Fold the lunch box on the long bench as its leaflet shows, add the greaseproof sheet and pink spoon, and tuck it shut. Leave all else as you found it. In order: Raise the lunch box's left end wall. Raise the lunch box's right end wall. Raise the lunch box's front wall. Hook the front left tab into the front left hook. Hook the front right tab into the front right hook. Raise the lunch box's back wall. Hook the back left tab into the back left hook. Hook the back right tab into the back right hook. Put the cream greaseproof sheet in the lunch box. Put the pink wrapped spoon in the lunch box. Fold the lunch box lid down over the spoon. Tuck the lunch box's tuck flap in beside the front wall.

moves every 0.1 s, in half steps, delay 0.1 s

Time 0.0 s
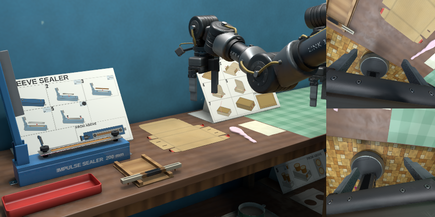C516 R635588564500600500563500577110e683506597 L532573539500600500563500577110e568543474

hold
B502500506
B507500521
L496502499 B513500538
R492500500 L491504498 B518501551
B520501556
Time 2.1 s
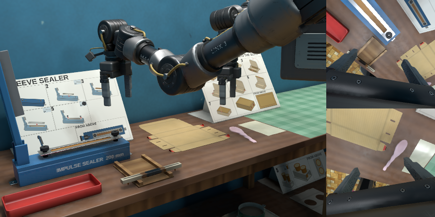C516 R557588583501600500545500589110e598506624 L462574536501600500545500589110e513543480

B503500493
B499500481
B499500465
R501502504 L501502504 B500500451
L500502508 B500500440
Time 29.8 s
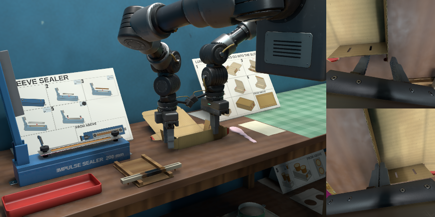C516 R546618578500600500449500586000e593515597 L503621557500600499523499403049e485516511

L493502528500488500500
L487504529500474500500
L489504527500466500500
L494502520500466500500
L495502517498468500500
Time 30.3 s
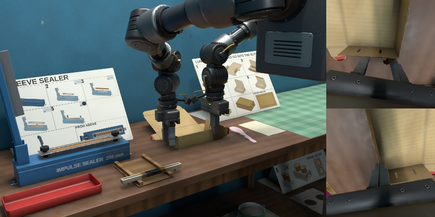C516 R546618578500600500450500586000e593515597 L503621564500600501536500407050e489518514

L501500514498470500500
L502500508500476500500
L501500504
L500500502
hold
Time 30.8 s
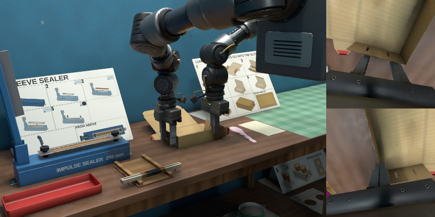C516 R546618578500600500449500586000e593515597 L502621566500600500556500417050e491520516

hold
L499468494500506500500e485470499
L501440485500510500480
L522436479500508500500
L550458474
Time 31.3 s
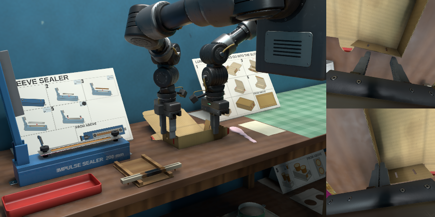C516 R546618578500600500449500586000e593515597 L503613565500600500552500415049e488515515

L572486480
L575514486
L554546494
L526560497
L506544499
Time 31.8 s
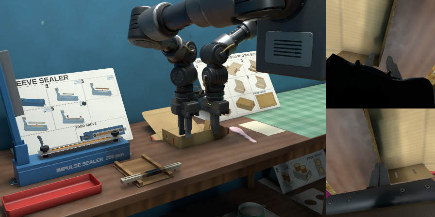C516 R546618577500600500449500586000e593515597 L518616561500600500552500414030e489516516

L500518500
hold
R500500500500500500525 L500500500500500500470
hold
hold
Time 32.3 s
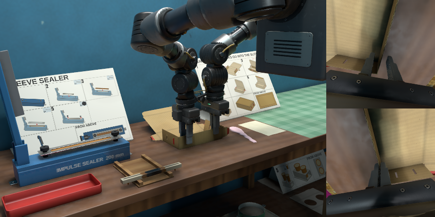C516 R546618577501600500449500586010e593515596 L518620561500600500551500414030e491520516

hold
R500500500 L500498500
hold
R500494502500498500525
R503466506500496500500
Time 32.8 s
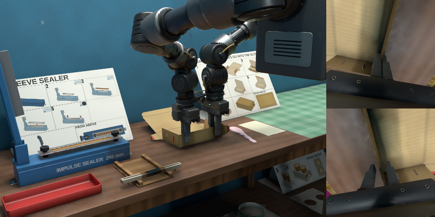C516 R546619577500600500449501586025e593515596 L518619561500600500552500414001e491520516

R511440512500490500500e512448520
R533446532500480500500
R553476551500468500500
R557504552498462500500
R547524544498464500500
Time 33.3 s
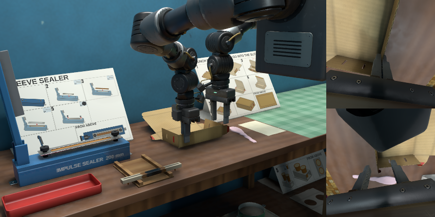C516 R553609585500600500434500575050e599506603 L518619561500600500551500414001e491520516

R527550523500478500500
R507566507
R486550492500498500500
R474520491
R474504501500502500500
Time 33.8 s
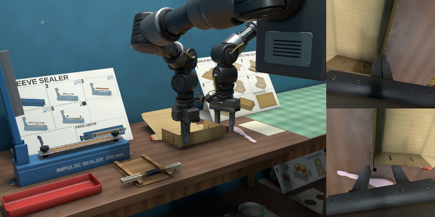C516 R556620589500600499425500566050e603512604 L518620561500600499552500414001e491520516

R479504516500506500500e482500489
R481506526500520500500
R483506526500532498500
R483506520500536498500
R485504515500532498500
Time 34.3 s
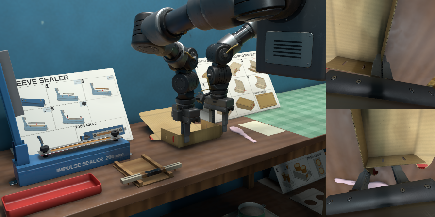C516 R551620592500600499435500576050e599513602 L518620561499600500553500415001e492520516

R485504509500530498500
R491504506500528498500
R492500502500518500500
R494498499
hold
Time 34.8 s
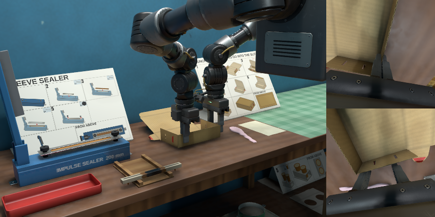C516 R549621594501600499452501588051e598516600 L517619561499600500553500415001e491520516

hold
R503458507494496511500 L506500501504504499500
R509418517488492523500 L506502501509504502500
R512400520474498534500e615442569 L506506497518502511500e485500487
R509410515461504542500e632466560 L505506495528502517500
R498414521454508548500 L505504493532502520500
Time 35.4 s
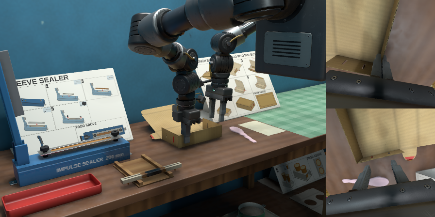C516 R550609597487599490450502586050e612508610 L518620561497600506552507415001e490520514

R487416529452508548500 L503506493535500522500
R473428542452508548500 L501506496537500521500
R464440554452508548500 L501506496536500519500
R455458562452508548500 L502506498534500520500
R448472559456508545490 L502504498532500520500e509526496
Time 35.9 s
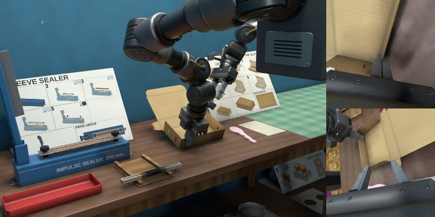C516 R546590605449574456452518586050e637511616 L519621559478591536547542422001e486525510

R445492523468506526500 L503502495528500517500
R444504482481502508460 L501502496523500514500
R450506463483500495468 L499502496514500508500
R463508464482500491500 L500500500505502503500
R481512475500500498500 L500500502489504496500
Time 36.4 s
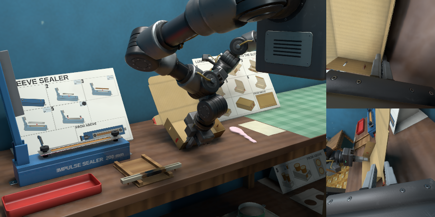C516 R533588609436550442451532581012e627522612 L519622559467577555541564435002e488530509

R493526477522498506500 L503500507480504490500
R500536478533496512500 L503498507474506483500
R500542480535496512500 L503496507472506481500
R498548480534498510500 L503496507470506479500
R499554484532498508500 L504496509467506478500e501470514
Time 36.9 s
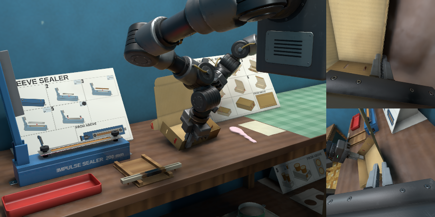C516 R532594606433555450450515585008e631525612 L519622559475589538548546425003e487526509

R501562485521498502500e497520493 L502496510467506478500e505472517
R500564488509498496500 L500498510468506480500
R498566490505498493500 L498498513468504484500
R496562491502498491500 L498498511471504487500
R496546491 L502498510480504494500
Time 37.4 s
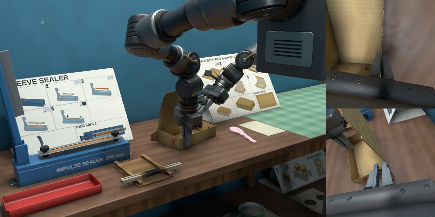C516 R533607605432562460449499586008e631530610 L518621560496599509553510416005e488521513

R497522496501500496492 L501498504489504496500
R502508498502500498500
L500500498496500501500
hold
L500500498
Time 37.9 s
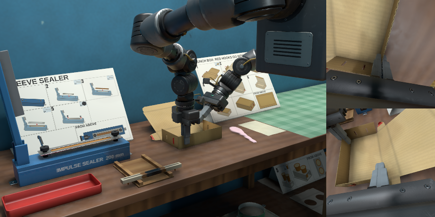C516 R533614603434564460449501586000e628533608 L518621561501600501552501414001e491521516

hold
hold
hold
R525474515500500500530
R551448531500500500540 L500502498500500502500
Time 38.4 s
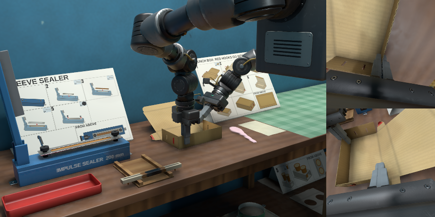C516 R533614603435564460449501586000e628533608 L518621561500600501552500414001e491521516

R560430537499500504540 L502502498507500507500
R550428529495500507540 L503500495517500513500
R526436517491500506534 L503502495526500517500
R500446510487500505500 L501502494532500520500
R489454504484500503500 L501502494535500522500
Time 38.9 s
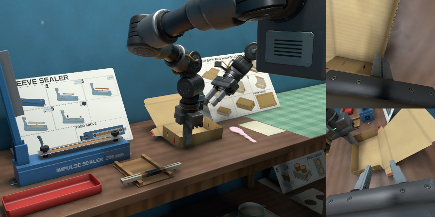C516 R544597610432560458449502586050e643524614 L519621560491598515551518416001e488521513

R489452504484500503500 L503502495535502522500e494514489
R491452506486500503500 L504502497535502522500
R493456505486500503500 L505502495535500522500
R494470503 L505504495535500522500
L501504496532500520500
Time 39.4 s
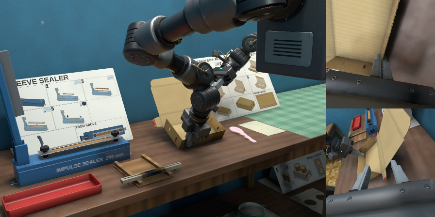C516 R541585612430553451449512585050e642520615 L520622559473585545544552427001e486526509

L499502496521500514500
L500500498
hold
hold
hold
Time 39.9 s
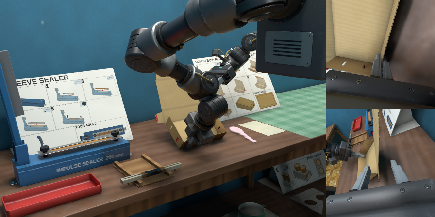C516 R541585612430553451449512585050e642520615 L520622559467577555540564434001e488531508

R477504478500500500490
R457508459500500500460e473508495
R455510458491500496460 Le501496506
R466512470484500491460 L498500500498500498500
R483520485495500493500 L498500502489500494500
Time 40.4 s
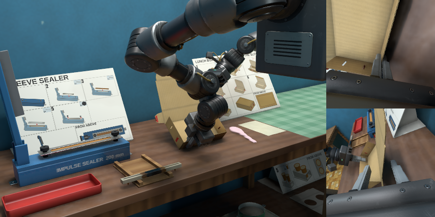C516 R534586605432552449449517585045e637521614 L520622558467577555540564434001e488531508

R495530495512500500471 L499498504477500488500
R500538500524500506500 L497498505468500484500
R500544500525498505500 L497498505466500480500e496468511
R500550502521498502500 L496498503463500479500
R500554500516500501500 L497498505463500479500
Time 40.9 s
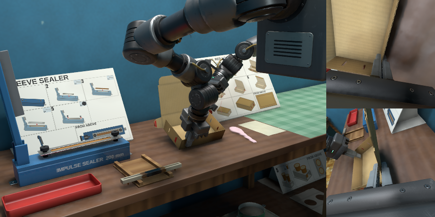C516 R532595604432557455448506585007e634525613 L519621560479591536547542422001e486526509

R502558500512502498500 L497500505464498481500
R504560497507500495500 L497500505464498481500
R502556498505500493500 L496500503466500482500
R500552498503500493500 L496500503473500485500
R500534500 L498500502482498491500
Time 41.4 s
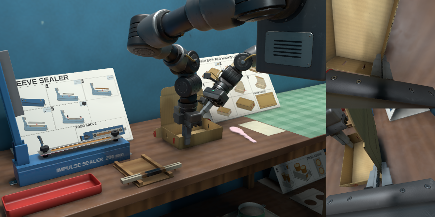C516 R533610604434563460449501586007e630531610 L519621561498600506551506414001e489521513

R500518498502500498500 L498500502491498498500
L500500500
hold
hold
R500500500500500500493
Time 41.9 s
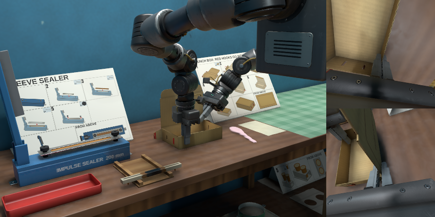C516 R533614603435564460449501586007e628533608 L518621561500600501551500414001e491521515

hold
hold
hold
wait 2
L500500500498500500515
hold
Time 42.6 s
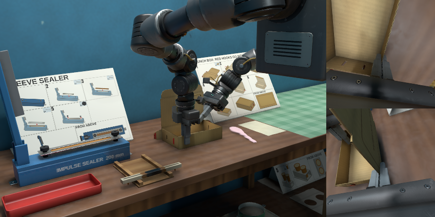C516 R533614603435564460449501586001e628533608 L518621561500600501551500414001e491521515

hold
L500500500
L498476500
L494434501
L476424505502500498516
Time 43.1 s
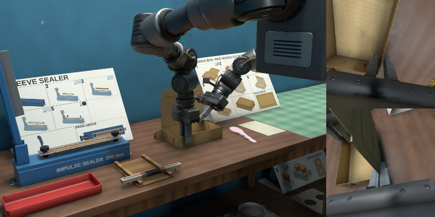C516 R533614604435564460449501586001e628533608 L518618561500600500551500414016e491520516

L451454510506500491500
L432484517509500484500e454484462
L430498526512500477500e457496457
L434502535515500475500e467506466
L441506544517500472500
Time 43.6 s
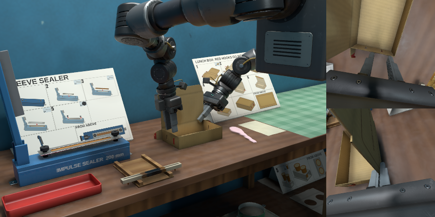C516 R533614603435564460449501586001e628533608 L504609565513599507551500414032e481513509

L445506553514500477500
L448512557511498484500
L466528543506498491500
L488554521503500495500
L507556495
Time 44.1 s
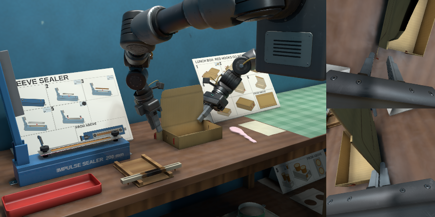C516 R533614603435564460449501586001e628533608 L492614577528595516552499414032e484518510

L514532479
L517510472
L522500475
L525500483
L523498492
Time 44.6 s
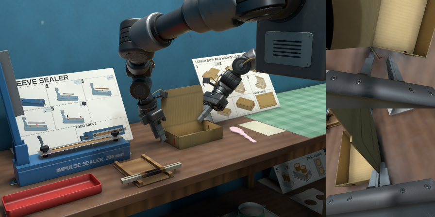C516 R533614603435564460448501585001e628533608 L496620572528594517552500414032e483523507

L520500496
L516500501
L513500502
hold
hold
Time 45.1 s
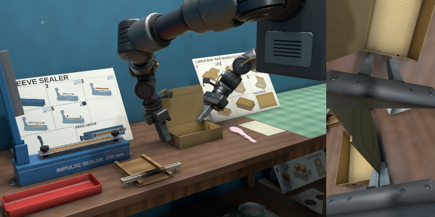C516 R533614604435565460448501586001e628533608 L500620572528595516552500414032e482524506

hold
L501464496
R498500498500500502515 L502430489500500500500
L518428486494500511500e479444496
L540454484488500521500e509456527
L558480497485502525500e540470551
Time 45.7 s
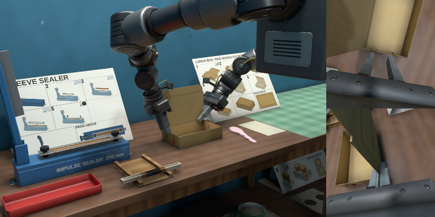C516 R533614604435564460448501586002e628533608 L501610570525596515552500415032e478517504

R505496505500500500516 L560502507483500526500
R525480515505500493500 L549528513483500526500
R548464527509500486500e534444530 L533550512485500525500
R558480527513500475500 L520566506491500516500
R551508521518500468500 L511570504497500507500
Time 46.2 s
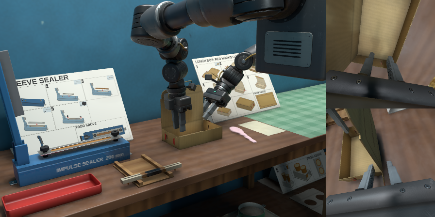C516 R538610607437568463449500586032e632528611 L514613571503600501552499414032e494515519

R530530508520500466500 L502562502
R510540498518500468500 L498544500
R503544493512500477500 L498522498
R504540491508500486500 L500506500
R511528486505500493500
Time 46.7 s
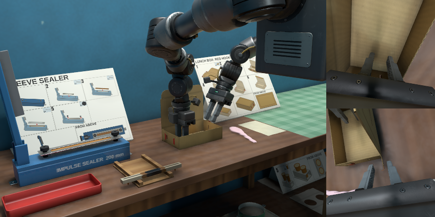C516 R545616608457587474449500586032e625522612 L515625572500600500552500414031e502524522

R512510475
R511502471
R504500471
R499500474
R496500478
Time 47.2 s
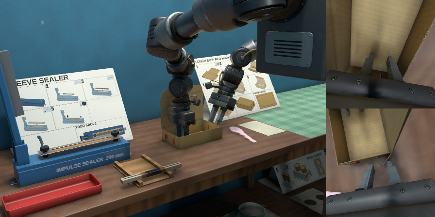C516 R547620603460588476449500586032e627523611 L515625572500600500552500414031e502524522

R493500485
R490500490
R493500495
R495500497
hold
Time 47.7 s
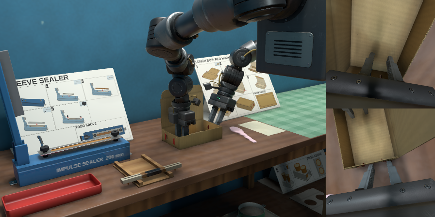C516 R546620599460588476449500586032e626524611 L515625572500600500552500414031e502524522

hold
R507470505e508476511 L500472500
R521446512498504498495e528458519 L500436500
R542454518497524493500e549462521 L498412500
R560480515495546485500 L497414494502500502500
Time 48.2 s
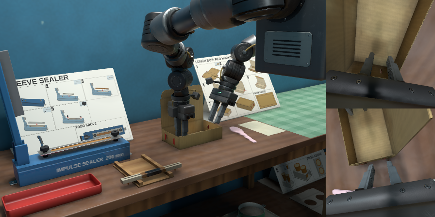C516 R549613601460589477452501588032e629519613 L515617572500600500552500414032e499520521

R568492513496558480500 L464428483512500508500
R568496513496560478500 L428444467521500512500e411454438
R563496512494560479500 L408452457525500515500e403456421
R563496512494560479500 L410456456527498515500
R567496511494560479500 L446472474518498509500
